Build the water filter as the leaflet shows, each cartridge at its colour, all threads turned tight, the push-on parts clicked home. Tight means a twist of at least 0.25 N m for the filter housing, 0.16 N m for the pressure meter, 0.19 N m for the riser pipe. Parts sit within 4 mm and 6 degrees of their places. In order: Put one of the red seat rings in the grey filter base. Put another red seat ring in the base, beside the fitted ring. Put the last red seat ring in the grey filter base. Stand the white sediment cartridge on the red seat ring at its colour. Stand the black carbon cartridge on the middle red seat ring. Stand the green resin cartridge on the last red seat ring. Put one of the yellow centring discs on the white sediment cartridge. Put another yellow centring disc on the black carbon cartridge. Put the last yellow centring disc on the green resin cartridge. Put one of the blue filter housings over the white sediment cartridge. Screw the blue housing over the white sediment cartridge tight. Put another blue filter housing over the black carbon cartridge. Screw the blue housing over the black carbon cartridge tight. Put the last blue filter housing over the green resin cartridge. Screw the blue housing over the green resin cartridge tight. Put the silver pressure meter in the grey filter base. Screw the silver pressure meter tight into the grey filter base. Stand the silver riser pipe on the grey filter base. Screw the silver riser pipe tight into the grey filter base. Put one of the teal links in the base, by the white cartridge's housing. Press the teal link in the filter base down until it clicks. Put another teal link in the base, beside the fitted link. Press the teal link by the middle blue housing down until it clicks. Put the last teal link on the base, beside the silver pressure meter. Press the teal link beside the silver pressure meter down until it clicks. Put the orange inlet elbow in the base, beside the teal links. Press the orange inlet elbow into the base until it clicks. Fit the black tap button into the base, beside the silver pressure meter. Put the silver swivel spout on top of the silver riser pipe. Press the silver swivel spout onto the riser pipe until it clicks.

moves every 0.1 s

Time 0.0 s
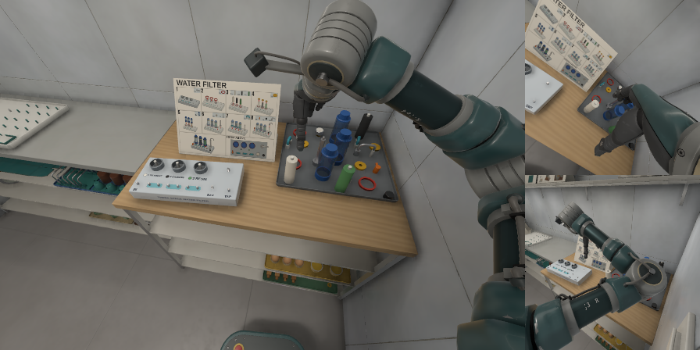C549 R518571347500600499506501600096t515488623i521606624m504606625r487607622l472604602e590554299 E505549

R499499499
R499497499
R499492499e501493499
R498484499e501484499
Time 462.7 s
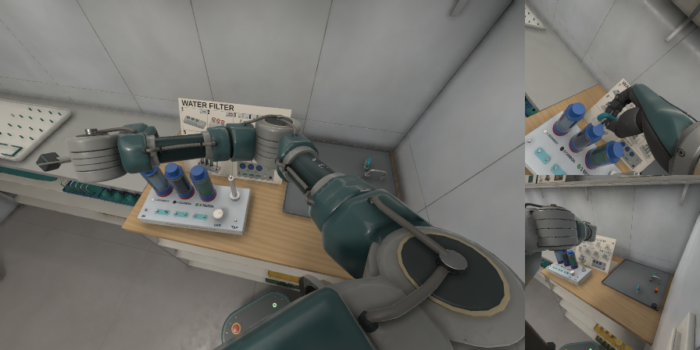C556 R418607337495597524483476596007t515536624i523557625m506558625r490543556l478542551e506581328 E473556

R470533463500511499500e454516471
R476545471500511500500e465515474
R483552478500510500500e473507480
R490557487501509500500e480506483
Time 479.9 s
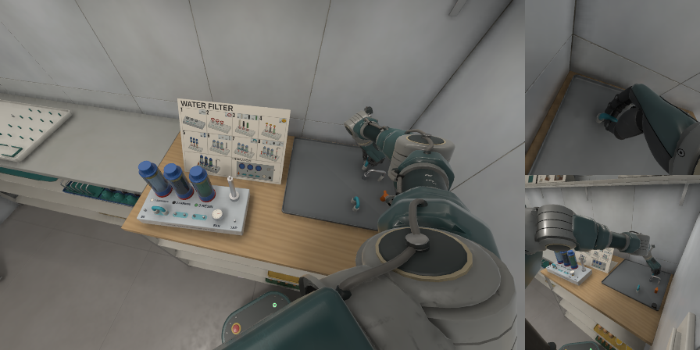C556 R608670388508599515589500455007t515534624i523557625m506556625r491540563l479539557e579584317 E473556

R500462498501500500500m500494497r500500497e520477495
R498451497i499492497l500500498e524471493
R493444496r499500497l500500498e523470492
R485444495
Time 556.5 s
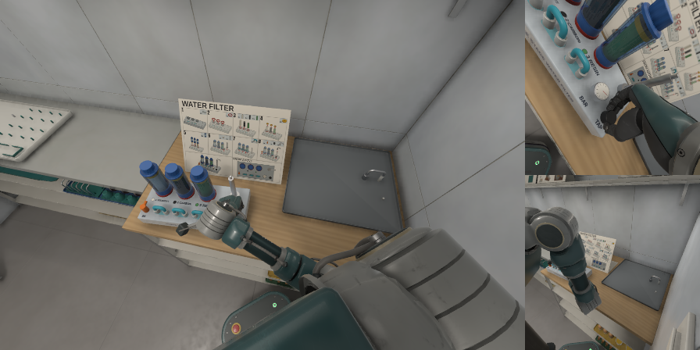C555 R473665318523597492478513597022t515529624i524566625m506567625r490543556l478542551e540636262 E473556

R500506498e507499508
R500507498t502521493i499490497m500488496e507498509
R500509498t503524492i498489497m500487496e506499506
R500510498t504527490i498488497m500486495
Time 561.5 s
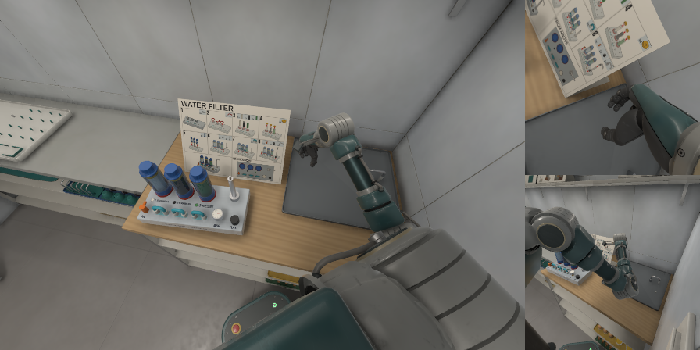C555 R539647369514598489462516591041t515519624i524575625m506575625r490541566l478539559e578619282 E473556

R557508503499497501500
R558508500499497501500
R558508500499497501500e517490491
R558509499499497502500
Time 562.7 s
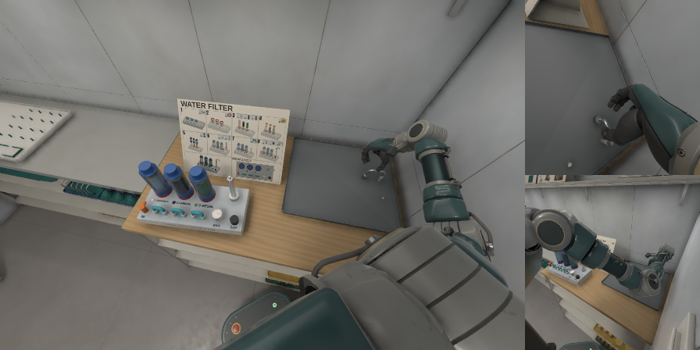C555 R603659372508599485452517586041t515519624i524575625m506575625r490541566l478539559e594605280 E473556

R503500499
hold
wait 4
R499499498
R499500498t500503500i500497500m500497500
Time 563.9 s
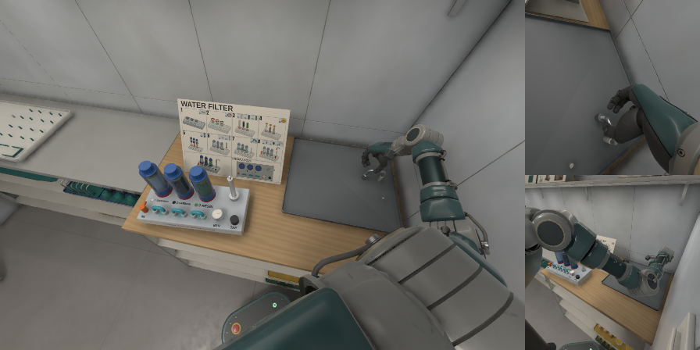C555 R604664372508598484454518587029t516526624i523570625m506570625r490540566l479539559e593606281 E473556

R499521499t499497501i500500501m500500501r500500501l500500501
R500519499
R500518499
R499517498
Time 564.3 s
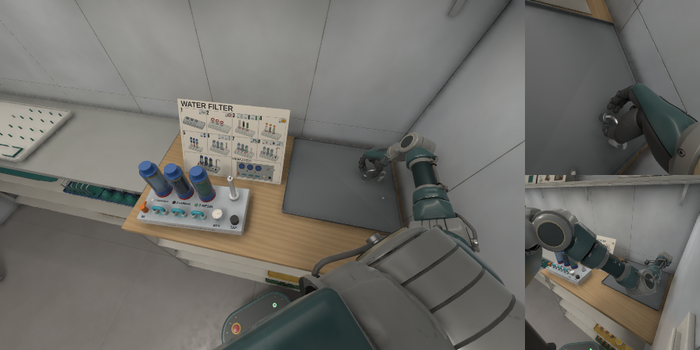C555 R604672372508598484454518587031t515524624i523570626m506570625r490541566l479539560e590608282 E473556

R499515498500500500500t500499500
R499512498
R500506499
hold
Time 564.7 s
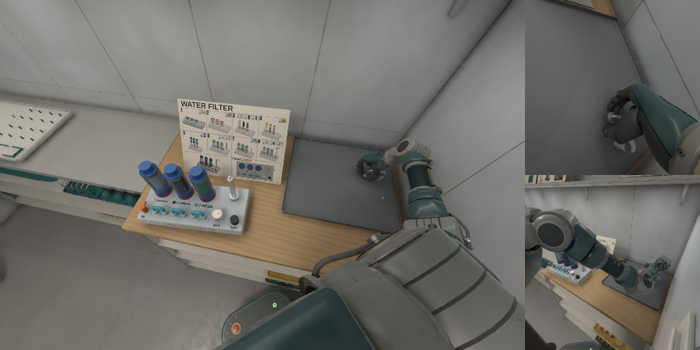C555 R604677372508598484453518587032t515524624i523570626m506570625r490541566l479539560e589609284 E473556

R499499499
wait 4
R499498498
hold
hold
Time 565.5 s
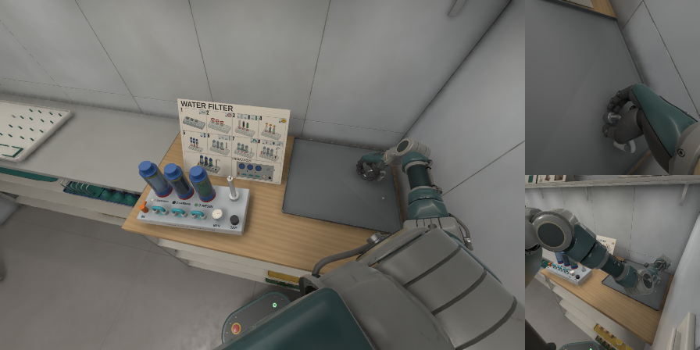C555 R604677372508598484453518587032t515523624i523570626m506570625r490541566l479539560e589609283 E473556

hold
Rt500505500i500493499m500494500
Rt500511500i500487499m500489500
Rt500511500i500488500m500488500
Rt500501500i500501500m500500499
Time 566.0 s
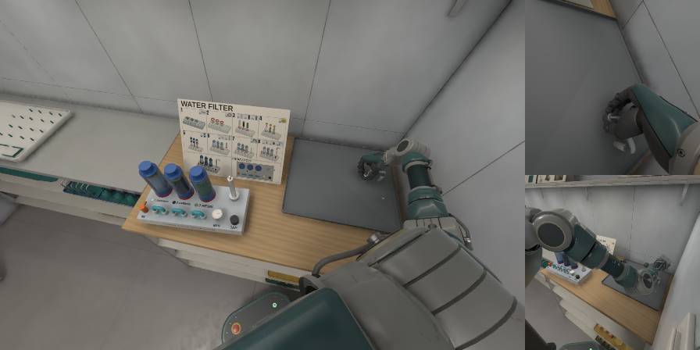C555 R604677372508598484453518587016t515530625i524560626m506563627r490541566l479539560e589609283 E473556

Rt501503498i500502499m500499498r500500499l500500499
R500499498t501510496i499499498m500496497r500500497l500500497
Rt501513496i499495498m500493497l501500497
R499497499t501511497r500500497
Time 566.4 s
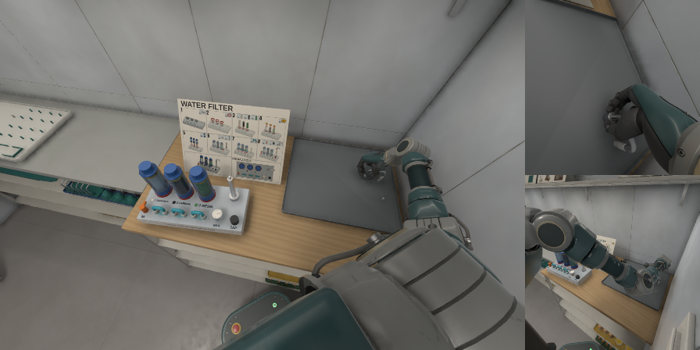C555 R604677372508598484454518587015t515533623i523561625m506564625r490541564l479539557e588609283 E473556

R499491499t501511497i499493499m500491497r500500497l501501498
R497485498t500507498i500495499m500492497l500500498
R489481497i500496499m499493498r500500497l500500498
R478480496t500509498r499500497l500500498
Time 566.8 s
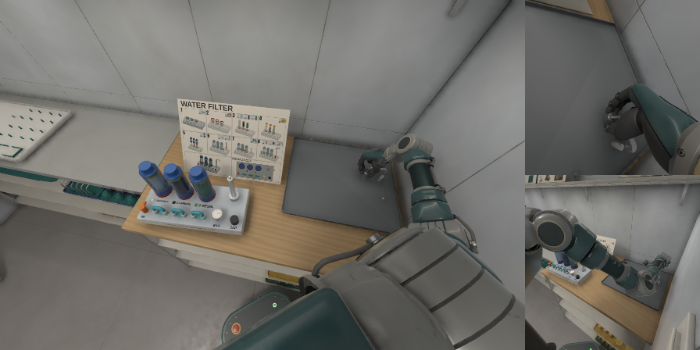C555 R601671371509598484454518587015t515532623i524560625m506563625r491540560l479540555e590609282 E473556

R464478494t500509498l500501498
R453476492m500493498r500501497l500501498
R447477491501499501500t501511497i499496499m500492497l500501498
R446478491t501512497i499495499r500501498l500501498
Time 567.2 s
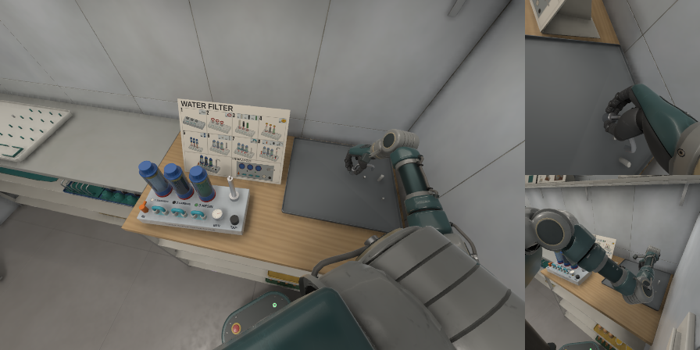C555 R583662369508599485453517587015t515532624i523560625m506563626r490541557l478541552e590612275 E473556

R446479491501499501500t501514496i499494498m500491496r500501499
R446479491501499501500t501514495m500490496l500501499e490510497
R445479491501499501500t501515495i499493498m500489496r499501499e488510500
R445479492501499501500r499501499
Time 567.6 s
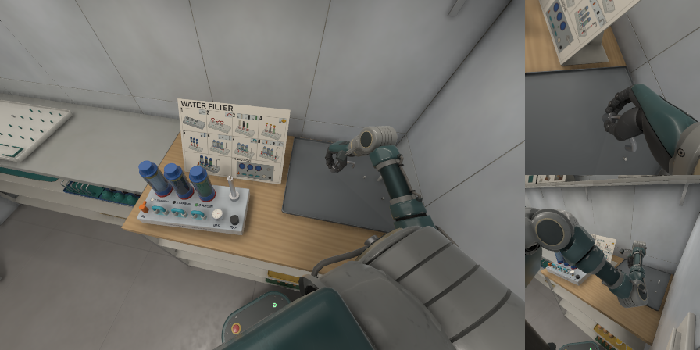C555 R561654365508599487452515586014t515532624i524559625m506563626r490542556l478542551e586616273 E473556

R445480491501499501500
R446480491501498501500
R446480489501498501500
R446480488501499501500
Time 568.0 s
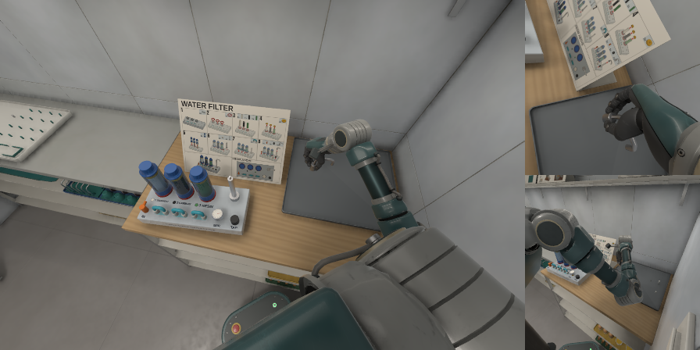C555 R540646361507599488450514585014t515532624i524559625m506563626r490543556l478542551e582619275 E473556

R446480486501499501500
R446480486501499501500e479509512
R447480485501499501500e476510513
R447480484501499501500
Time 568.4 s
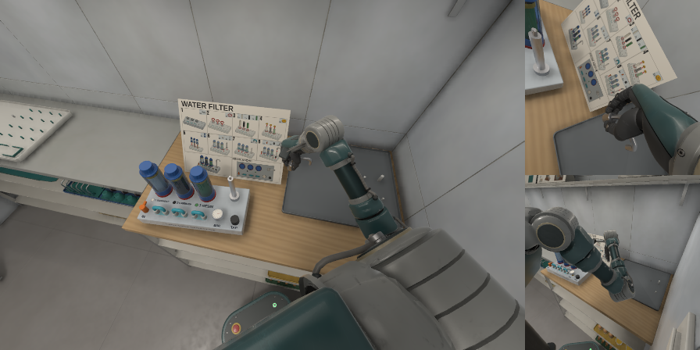C555 R521640357506599490449512585014t515532624i524559625m506563626r490543556l478542551e573622280 E473556

R447481483501499501500
R447481482501498501500
R447481482501499501500
R447481483501499501500
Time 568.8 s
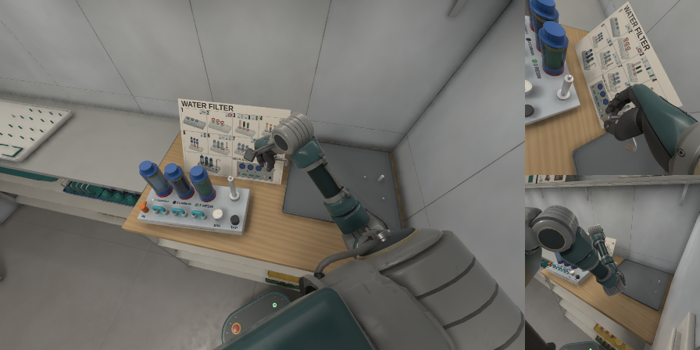C555 R500632350506599491447510584014t515532624i524559625m506563626r490543556l478542551e562625287 E473556

R446483483
R447485483
R450488483
R456491485
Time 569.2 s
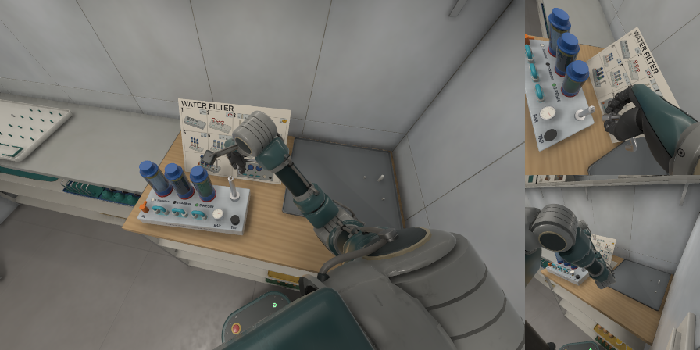C555 R480626344505600492447510584014t515532624i524559625m506563626r490543556l478542551e546626294 E473556

R469499489t500512497i499495498m499490496
R482505493t500509498i499496499m499492497
hold
R499502498t501511497
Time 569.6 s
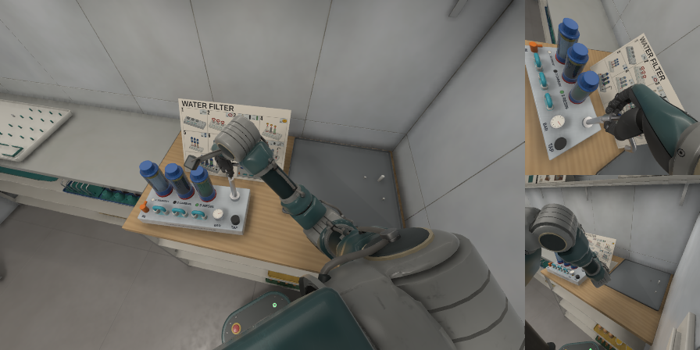C555 R471627341505600492447510584014t515531624i523559625m506563626r490543556l478542551e540626294 E473556

R500500499
hold
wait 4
R499499499501500500500
hold
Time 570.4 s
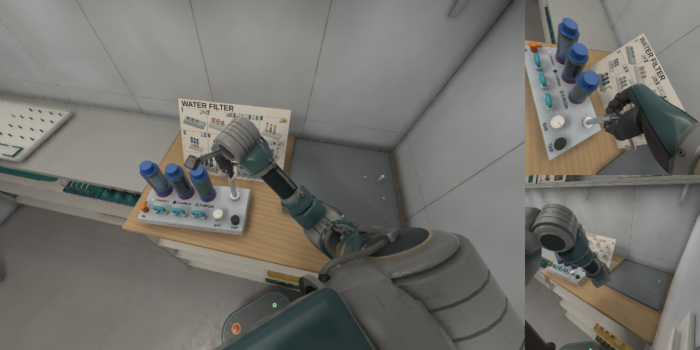C555 R471627341505600492447509584014t515531624i523559625m506563626r490543556l478542551e540626294 E473556

hold
R500500498
hold
R500500499500500499500
R499501499499501497500
R498502499499502495500
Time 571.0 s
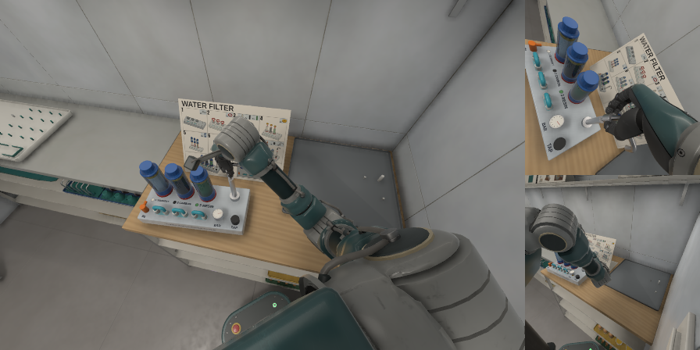C555 R471627341507599492447510584014t515531624i523559625m506563626r490543556l478542551e539626294 E473556

R498503499499502494500
R499503499
R499504499500500498500
R499505499
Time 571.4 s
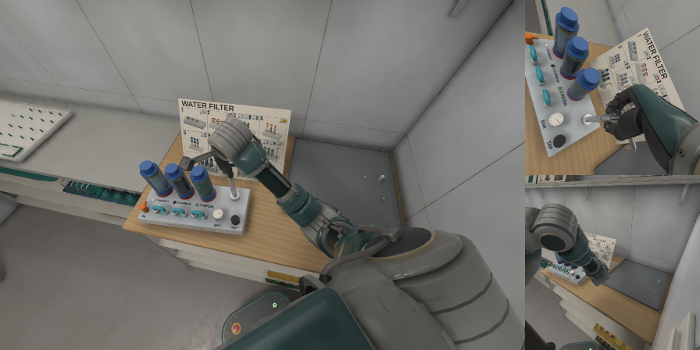C555 R471629341512599491449514585014t515531624i523559625m506563626r490543556l478542551e538626296 E473556

R500505499
R500505499
R500504498
R499505498
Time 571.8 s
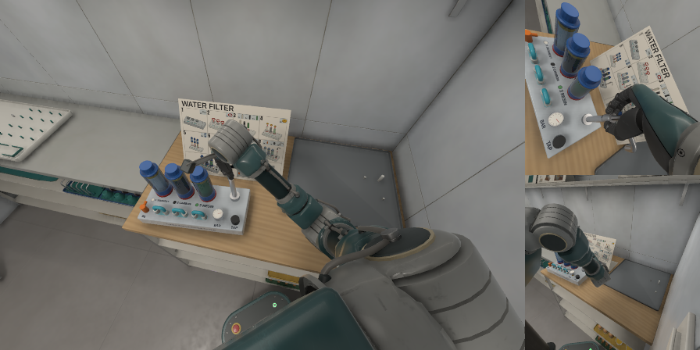C555 R471631341512599491449514585014t515531624i523559625m506563626r490543556l478542551e539626295 E473556

R499505498
R499505499
R500504499
R500499499t500512497i499495498
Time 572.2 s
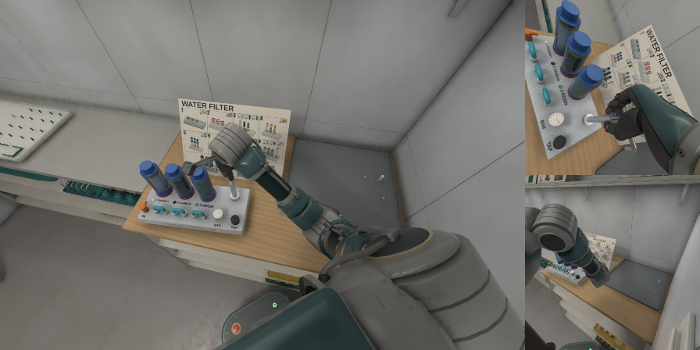C555 R471632341512599491449514585014t515531624i523559625m506562626r490543556l478542551e539626294 E473556

Rt500514496m500492497
hold
hold
hold
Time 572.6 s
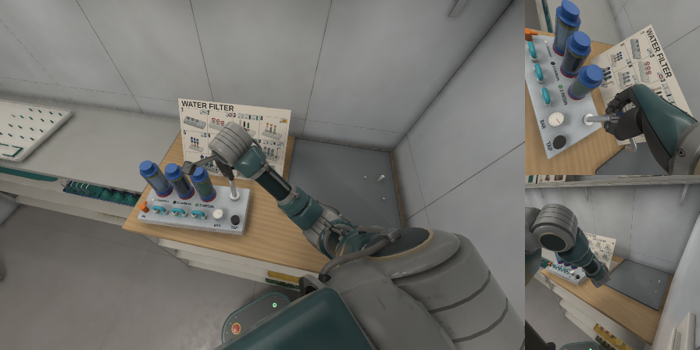C555 R471632341512599491449514585014t514532624i523558625m506562626r490543556l478542551e539626294 E473556

hold
R499500499500502500500t500512497i500496499m500492497
R500500499500504500500t500511497m500493497
hold
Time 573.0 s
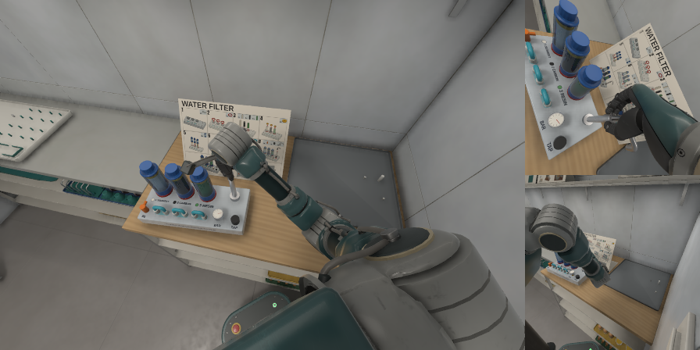C555 R471632341512599490451514586014t514531624i524558625m506562626r490543556l478542551e539626294 E473556

Rt501511497i499497499
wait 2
Rt500506498i500498499m500496498
Rt499500500i501500500m500499500
Rt500499500i500501500m500501500
R499499498t500498500i500502500m500502500
R500495498501500501500t500498500i500503500m500502500
R501491498503500503500t500497500i500503500m500503500
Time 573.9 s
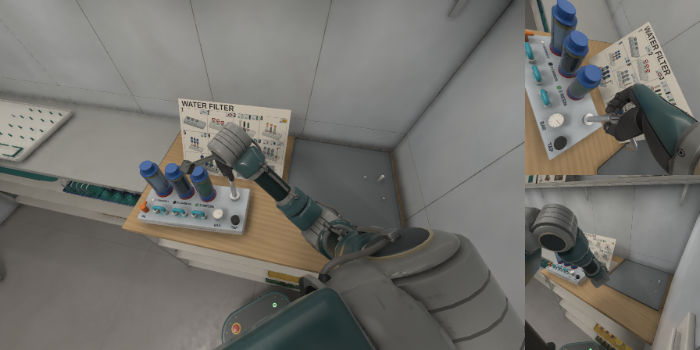C555 R471632341511599491452514587019t514529624i524560625m506565626r490543556l478542551e539627294 E473556

R502489497505500506500t501496500i500506501m500504500r500500503l501498502
R502489496506500507500t501497500i500506500m500503499r500499504l500499503
R502492496506500507500t501499500m500501499r500498507l501498506
R501494498505500505500i500502500l500499504
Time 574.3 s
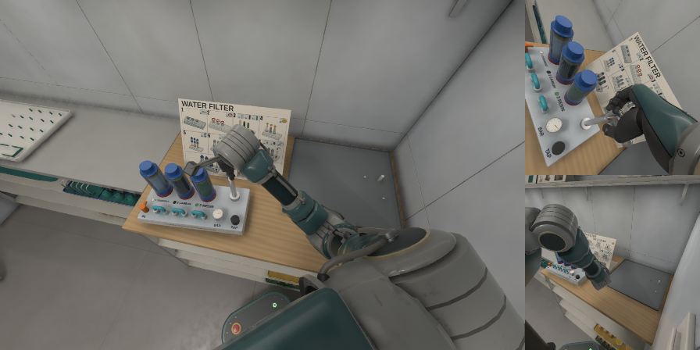C555 R471628341504600497451505587027t515525624i524566625m506568625r490542559l478541553e542628291 E473556

R501498498r500501503
Rr500500502l500500502
Rr500500502
hold
Rr500500502l501500501
